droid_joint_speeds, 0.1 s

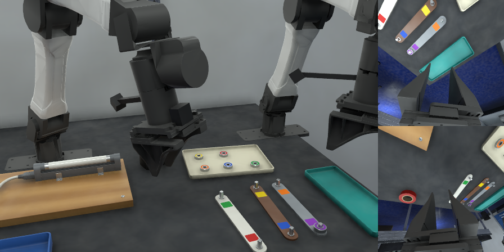R joints 33 20 83 64 84 -2, 363 -82 111, 13 21 -97, -60 80 10, 34. L joints 3 22 77 82 88 42, 391 249 131, -2 -3 -100, -63 78 -1, 46. Camera 944 -189 434, -89 24 -39, 27 96 0

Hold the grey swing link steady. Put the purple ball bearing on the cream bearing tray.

[0.53, 0.23, -0.24, -0.30, 0.00, -0.06, 0.63, 0.10, 0.24, -0.12, -0.15, -0.04, 0.84, 0.44]
